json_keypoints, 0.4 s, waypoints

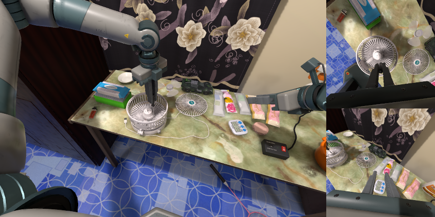R 617 -187 214, 58 41 -71, 57 -82 0, 30. L 552 203 164, 0 0 -100, 90 -44 0, 14. Base. Head 17 48. Camera 130 23 614, 63 20 -75, 30 -95 0
{"right": {"points": [547.3, -235.6, 299.0, 602.2, -166.4, 213.9, 631.0, -207.5, 213.9]}, "left": {"points": [551.6, 202.9, 284.4, 566.7, 195.3, 164.5, 536.7, 210.2, 164.4]}, "base": [0.0, 0.0, 0.000], "head": [0.303, 0.840]}

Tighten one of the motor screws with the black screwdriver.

{"right": {"points": [547.2, -235.6, 299.0, 602.2, -166.4, 214.0, 630.9, -207.6, 213.9]}, "left": {"points": [551.9, 202.5, 281.3, 562.1, 204.0, 161.3, 542.0, 201.0, 161.3]}, "base": [0.1, 0.0, 0.000]}
